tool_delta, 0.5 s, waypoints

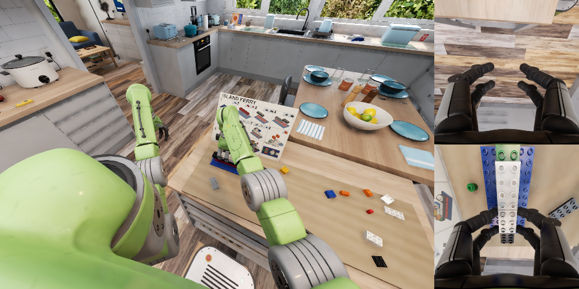R 46 608 464, 1 100 -1, -38 0 -93, 27, tips 19 -20 146, 18 24 146, -18 23 146, -18 -21 145. L -293 538 497, 0 100 0, -42 0 -91, 43, tips 18 30 146, 18 -29 146, -18 -30 146, -18 30 147. Base. Camera 683, 0 75 66, 100 0 0

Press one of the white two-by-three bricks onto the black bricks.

R500500502500500500517t500490500i500508500m500508500r500491500 L500500500500500500501t500500500i500500500m500501500r500501500 B500500500
